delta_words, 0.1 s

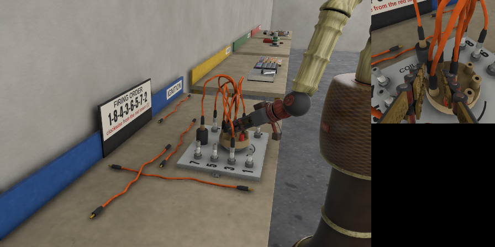R 191 443 1079, -56 54 62, 75 2 66, 27. Base. Camera 572, 0 37 93, 100 -1 0

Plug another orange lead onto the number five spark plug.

R right 3 up 2 near 4 B500500500
